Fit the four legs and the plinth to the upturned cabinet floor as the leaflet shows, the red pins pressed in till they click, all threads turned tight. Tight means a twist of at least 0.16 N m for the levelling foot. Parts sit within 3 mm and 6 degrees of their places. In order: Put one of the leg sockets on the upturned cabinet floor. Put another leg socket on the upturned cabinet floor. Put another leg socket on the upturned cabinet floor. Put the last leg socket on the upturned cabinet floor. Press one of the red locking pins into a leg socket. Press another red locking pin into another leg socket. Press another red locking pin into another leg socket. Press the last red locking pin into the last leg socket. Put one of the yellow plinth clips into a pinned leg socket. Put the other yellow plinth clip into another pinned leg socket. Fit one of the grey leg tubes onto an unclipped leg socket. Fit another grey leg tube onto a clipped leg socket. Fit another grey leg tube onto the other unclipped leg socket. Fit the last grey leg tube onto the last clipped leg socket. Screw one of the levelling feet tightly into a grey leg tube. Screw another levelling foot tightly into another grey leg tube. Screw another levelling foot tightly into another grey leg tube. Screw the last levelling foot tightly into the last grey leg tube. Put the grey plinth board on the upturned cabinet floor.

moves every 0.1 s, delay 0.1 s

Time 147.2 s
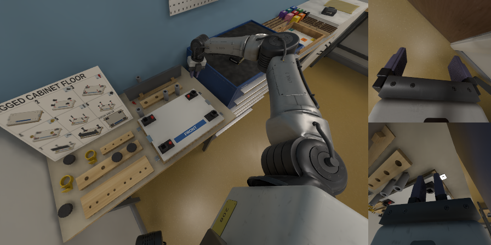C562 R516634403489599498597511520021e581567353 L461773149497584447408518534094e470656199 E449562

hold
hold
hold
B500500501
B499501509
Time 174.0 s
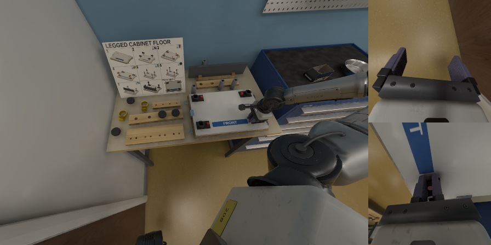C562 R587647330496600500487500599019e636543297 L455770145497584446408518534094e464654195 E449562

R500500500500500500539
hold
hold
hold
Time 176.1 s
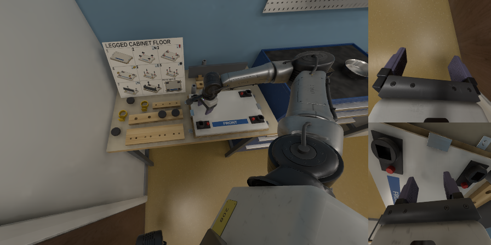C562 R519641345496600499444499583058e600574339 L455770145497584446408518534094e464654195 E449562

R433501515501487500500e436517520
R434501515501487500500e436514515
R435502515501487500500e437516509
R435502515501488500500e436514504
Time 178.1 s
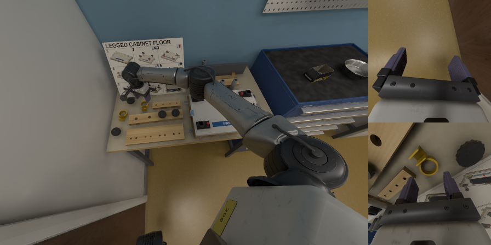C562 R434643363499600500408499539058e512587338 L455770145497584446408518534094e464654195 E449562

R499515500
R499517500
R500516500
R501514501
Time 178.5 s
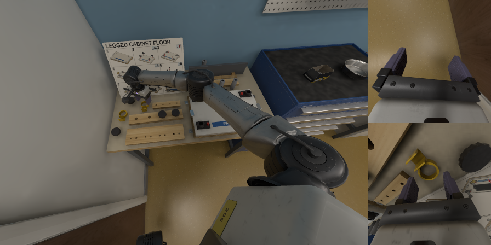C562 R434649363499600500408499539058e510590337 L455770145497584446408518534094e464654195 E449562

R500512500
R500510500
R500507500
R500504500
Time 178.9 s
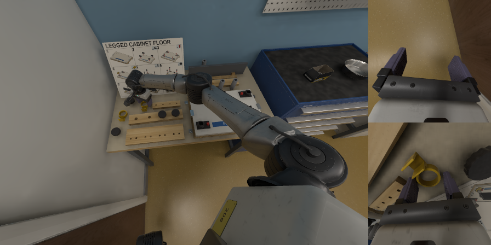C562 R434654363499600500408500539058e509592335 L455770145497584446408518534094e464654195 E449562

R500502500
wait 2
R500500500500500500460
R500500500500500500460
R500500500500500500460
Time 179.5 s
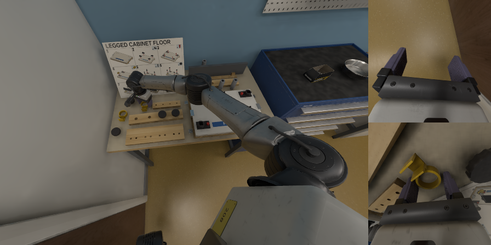C562 R434655363499600500408499539058e509593335 L455770145497584446408518534094e464654195 E449562

R500500500500500500460
R500500500500500500460
R500500500500500500490
R500499500500500500490
R500494500500500500490
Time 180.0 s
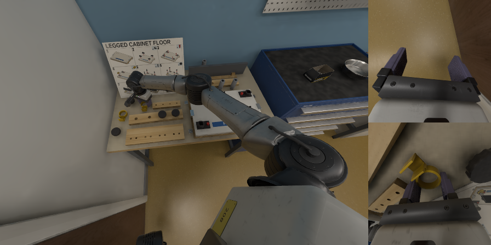C562 R434655363499600500408499539046e509593335 L455770145497584446408518534094e464654195 E449562

R500486500
R504474499
R511465498
R528468496
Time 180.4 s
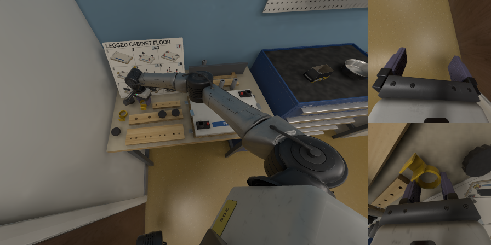C562 R434650363499600500408499539046e511590337 L455770145497584446408518534094e464654195 E449562

R546480493
R561491491
R568497489
R570499489
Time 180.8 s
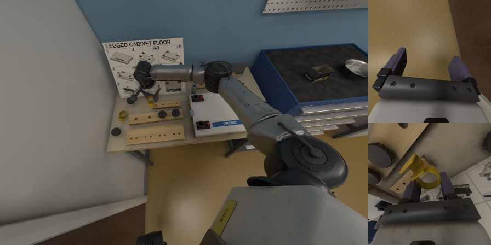C562 R452640360499600501408499539046e532586346 L455770145497584446408518534094e464654195 E449562

R570499489
R571499489
R571499488
R571499488
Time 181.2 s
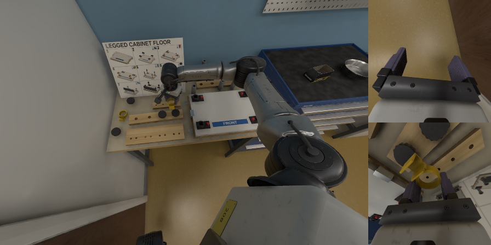C562 R485639355499600501408499539046e570582348 L455770145497584446408518534094e464654195 E449562

R570499489
R571499489
R571499489
R570498489
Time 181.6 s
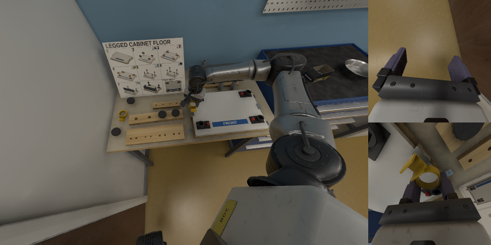C562 R511638351499600500408499539046e591577343 L455770145497584446408518534094e464654195 E449562

R570498489
R570498489e552469460
R570499489500499499500e549469455
R569498488e544469451
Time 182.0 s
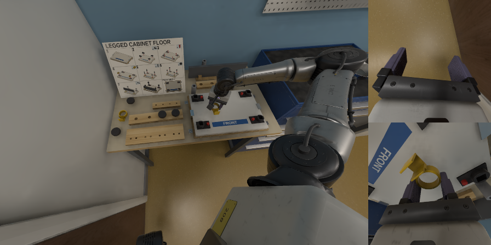C562 R541637346499600500408499539046e616564328 L455770145497584446408518533094e464654195 E449562

R569498488e538467449
R569498489e532468448
R569498489e526471448
R567498489e520475450
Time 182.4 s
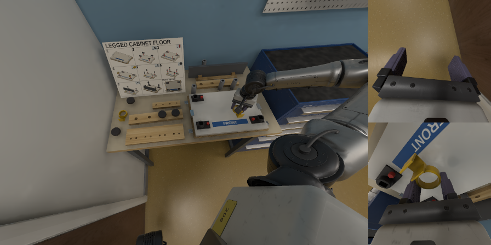C562 R571636342500600500408499539046e633550307 L455770145497584446408518534094e464654195 E449562

R564498490e515479454
R550498493e510485465
R533499495
R516500498
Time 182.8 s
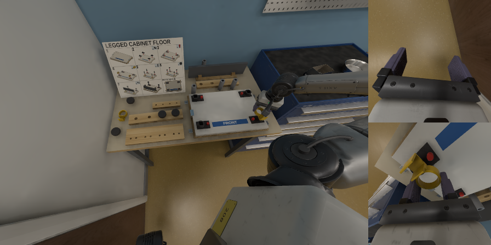C562 R597635338499600500408499539046e640541288 L455770145497584446408518534094e464654195 E449562

R506500499
hold
hold
hold
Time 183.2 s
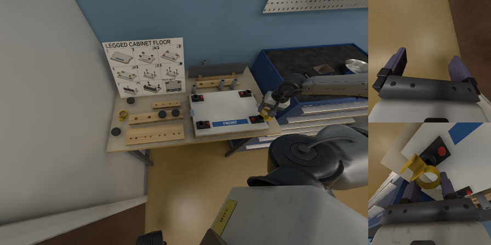C562 R601636337500600500408500539046e641540285 L455770145497584446408518534094e464654195 E449562

hold
R499500501
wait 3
R498503498
R498507495
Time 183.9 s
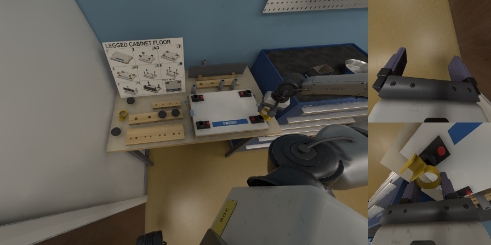C562 R601636337500600500408500539046e640540285 L455770145497584446408518534094e464654195 E449562

R498511494500501500500
R498513494
R498510496
R499506498
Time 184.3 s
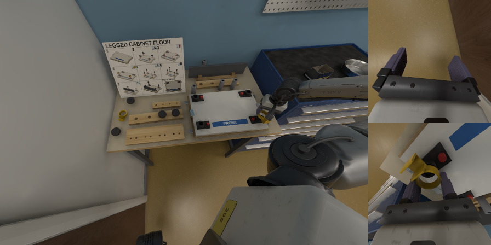C562 R600640335500600500408500539046e640541287 L455770145497584446408518534094e464654195 E449562

R500503500
hold
hold
R500500500
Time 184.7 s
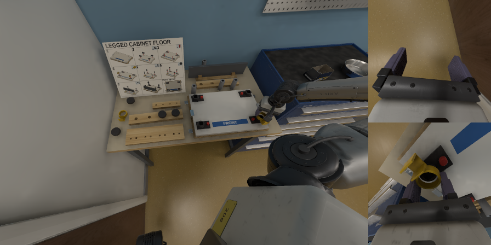C562 R600642334500600500408500539046e640541288 L455770145497584446408518534094e464654195 E449562

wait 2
R500501500
R500503500
R500505500
R500505500
R500505500
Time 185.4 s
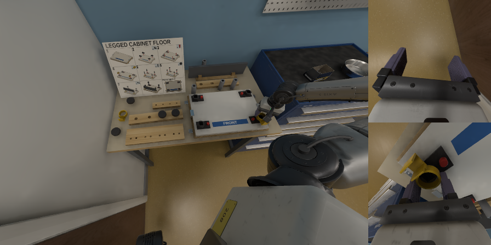C562 R600643335500600500408500539046e640542288 L455770145497584446408518534094e464654195 E449562

R500506500
R500507500
R500508500500501500500
R500509500e501507502
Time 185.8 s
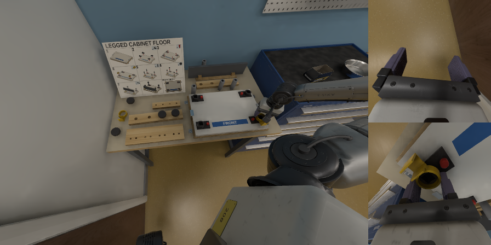C562 R600644334500600500408500539046e640542289 L455770145497584446408519534094e464654195 E449562

R500510500
R500510500
R500510500
R499510500
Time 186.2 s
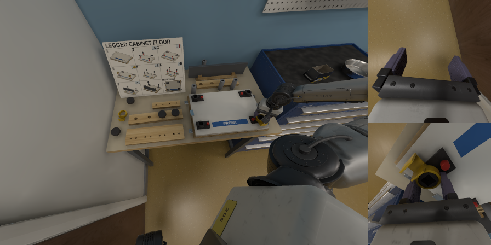C562 R600646334499600499408500540046e640544290 L455770145497584446408519534094e464654195 E449562

R499510500
R499512500
hold
R499501499500500500500
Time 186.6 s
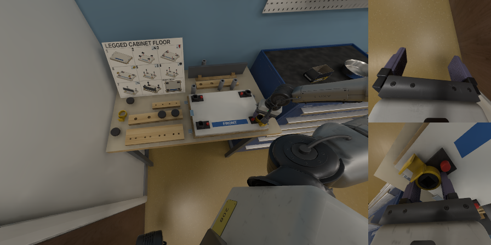C562 R600647335500600499409500540046e639545291 L455770145498584447408519534094e464654195 E449562

hold
hold
hold
hold
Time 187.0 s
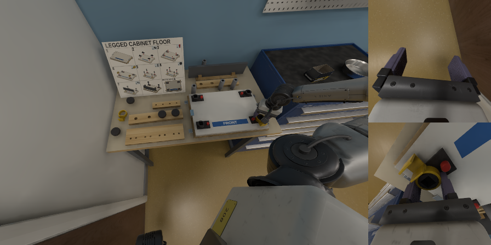C562 R600647335500600499409500541046e640544291 L455770145498584446408519534094e464654195 E449562

hold
R499501500500499500510 L500500500
hold
hold
hold
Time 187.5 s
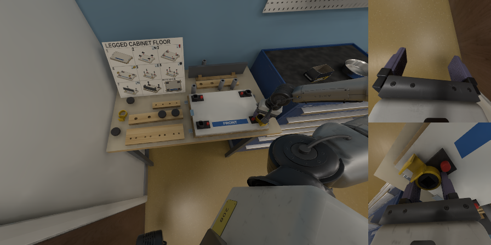C562 R600647335500600499408500540052e639544291 L455770145497584446408519534094e464654195 E449562

hold
R500495500
R500487500
R496476503
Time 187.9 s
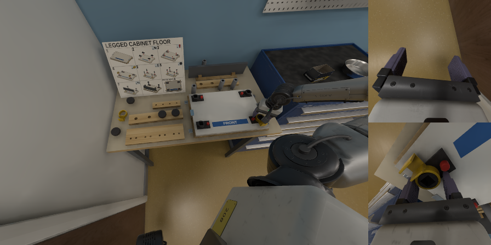C562 R600645335500600499408500540056e640544291 L455770145497584446408518534094e464654195 E449562

R489467509501499500500
R477472522501497500500e496501510
R462484535500495500500e491513532
R451494544500494500500e484523549
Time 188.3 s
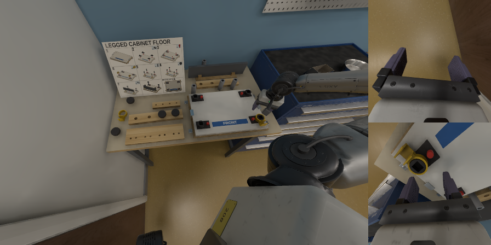C562 R590634343500600500407500536056e638543294 L455770145498584446408519533094e464654195 E449562

R447498547500494500500e478526554
R447499547500493500500e473528553
R450500545500494500500e470528549
R460500536500495500500e473524538
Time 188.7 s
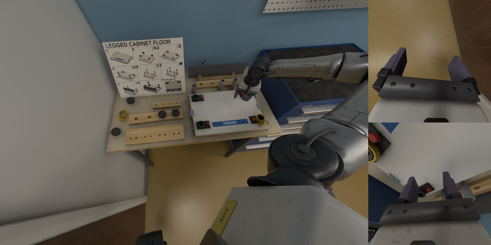C562 R568633363500600499404500527056e627554316 L455770145498584446408519533094e464654196 E449562

R472499525501497500500
R486500513501498500500
hold
hold
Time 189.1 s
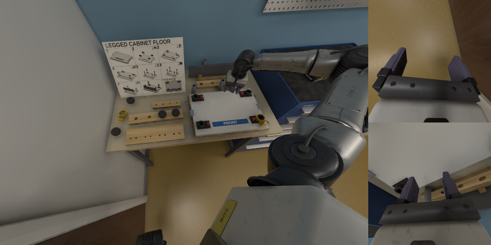C562 R560632370500600500403500524056e622558323 L455770145497584446408519534094e464654196 E449562

hold
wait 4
R501501500
hold
hold
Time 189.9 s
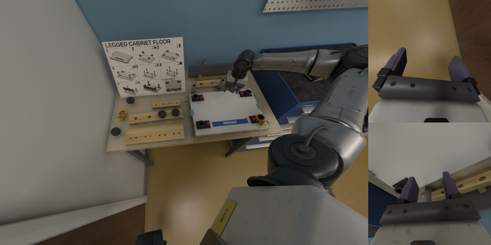C562 R561633370500600500403500524056e622558323 L455770145497584446408518534094e464654196 E449562

L499500500
B500501504
R499500499 B499502514
R498500499 L499500499 B497503527
B495504540
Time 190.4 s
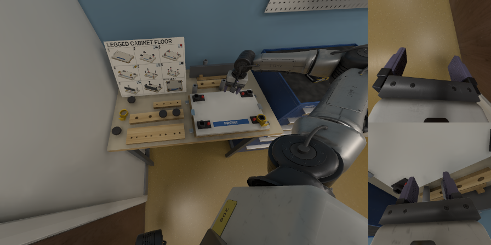C562 R565631374500600500403500523056e626557328 L461769149498584446407518533094e469652199 E449562

B494506552
B494508562
B493509569
B493509573
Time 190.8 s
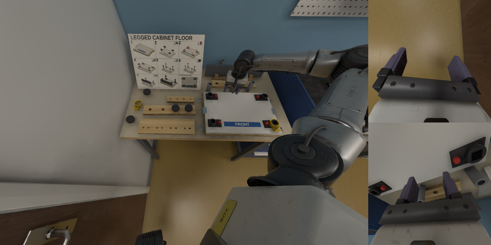C562 R562635371500600500403500522056e623560325 L460772144498584446407519532094e467656195 E449562

B493510576
B494511578
B495511576
B495511572
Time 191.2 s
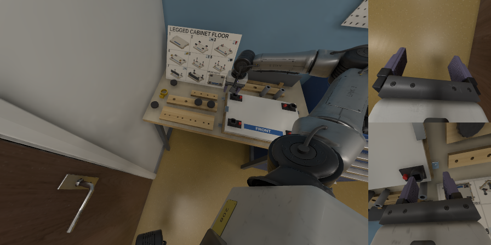C562 R563635373500600500402500521056e624560328 L463772145499584446407519531094e470656197 E449562

R501500500 B496510565
B498508557
B499507546
B499505534
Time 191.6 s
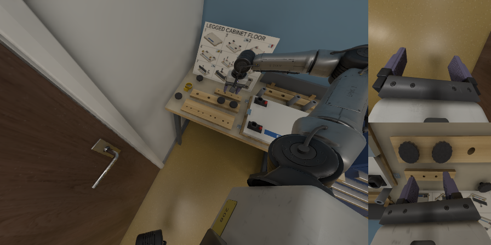C562 R559633374500600500402500520056e619558331 L461770146499584446406519530094e468654196 E449562

B499503522
hold
hold
hold
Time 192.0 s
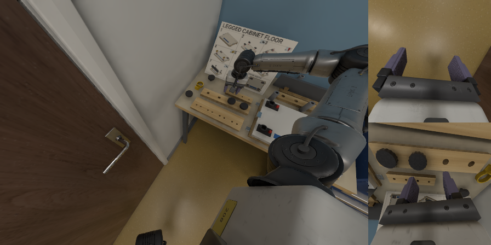C563 R567636370500600500403500525056e627561323 L458773147497584446408518535094e468657198 E449562

hold
hold
hold
hold
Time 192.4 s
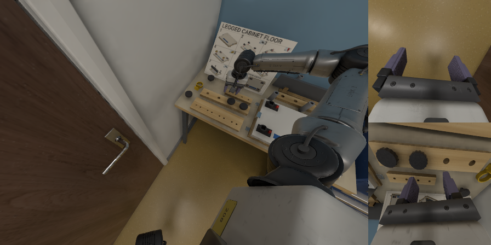C562 R569635370500600500403500525056e629560322 L460772146497584446408518535094e470656197 E449562

hold
E491496
E467483
E434465
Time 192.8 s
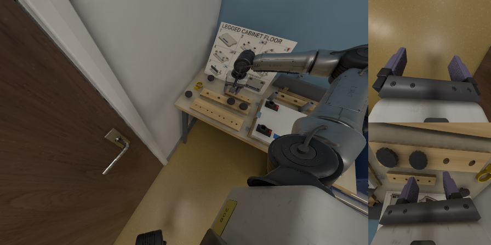C562 R569635370500600500403500525056e629560323 L461772146497584446408518534094e470656197 E448562

E405450
E392443
E400447
E428461
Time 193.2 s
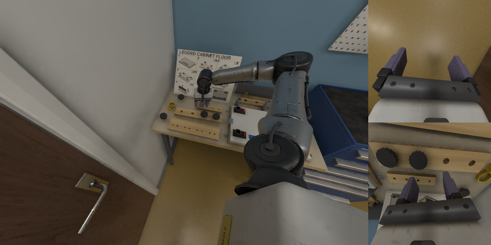C553 R526635384500600500400500496056e598561356 L487773139512584448402518506094e481656190 E426550

hold
hold
hold
hold
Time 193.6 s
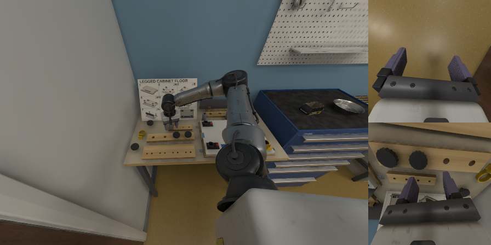C545 R481641382500600500405500468056e557567376 L513778136527584453404518479094e493662184 E415544

hold
hold
R498500500
R490502501500499500500
R478503503500498500500
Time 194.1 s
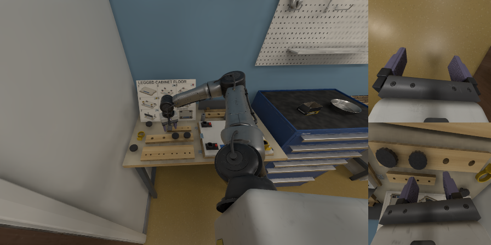C544 R478640382500600500406500467056e555566376 L513777136527584454404519477094e493661183 E415544

R459506506500496500500
R442509509500495500500
R433511510500494500500
R430510510501494500500
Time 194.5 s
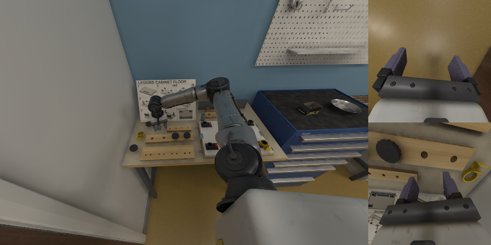C544 R459643385500600499408500461056e541573378 L513777136527584454404519477094e493661183 E415544

R431510510501494500500
R436510509500494500500
R451507506500496500500e449514486
R468504504501497501500
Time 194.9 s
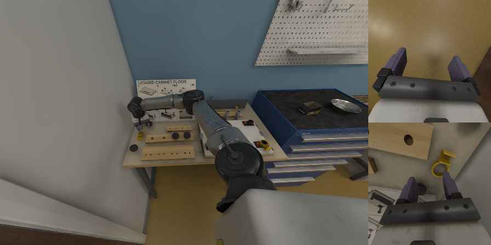C544 R432647389501600499412500453056e513587375 L513777136527584454404518477094e493661183 E415544

R485502504
R496501502
hold
hold
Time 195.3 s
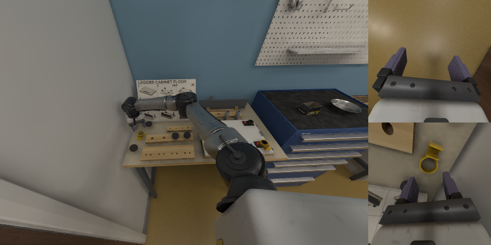C544 R426648390500600500412500452056e504588372 L513777136527584454404519477094e492661183 E415544

R500505500
R500511500
R501517500
R500520499
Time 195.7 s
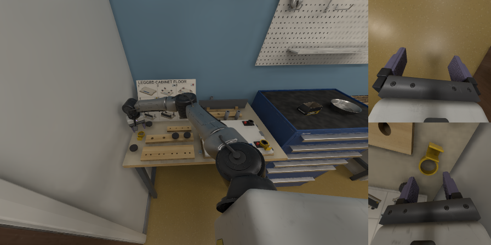C544 R426651390500600500412500452056e504589372 L513777136527584454404518477094e493661183 E415544

R500520499
R500517500
R500512501
R500509500
